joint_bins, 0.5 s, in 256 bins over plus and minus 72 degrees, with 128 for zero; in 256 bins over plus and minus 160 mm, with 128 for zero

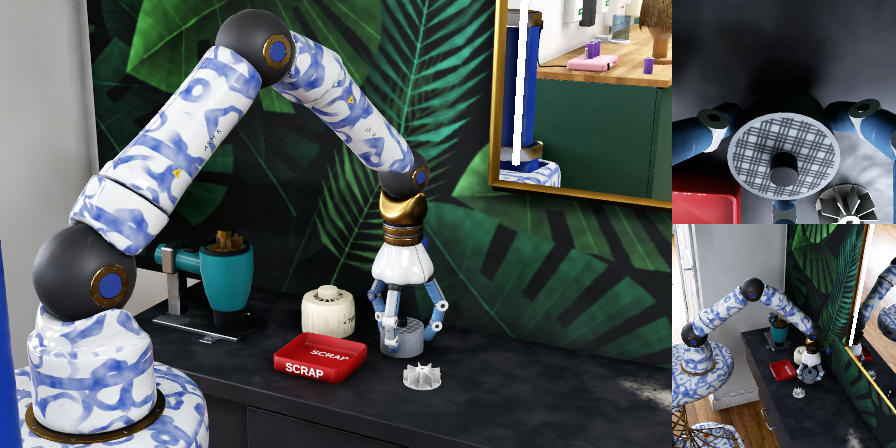R joints 23 42 -3 92 2 46 92, 523 -215 878, 0 -1 -100, -47 -88 1, 60, tips 0 -38 146, 33 18 146, -33 19 146. Torso joints 541. Base. Camera -781 -666 1481, 88 38 -30, 39 -92 0

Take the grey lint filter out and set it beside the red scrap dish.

128 129 128 128 128 127 128 81 128 121 130 136 133 131 120 132 131 128 128 128 128
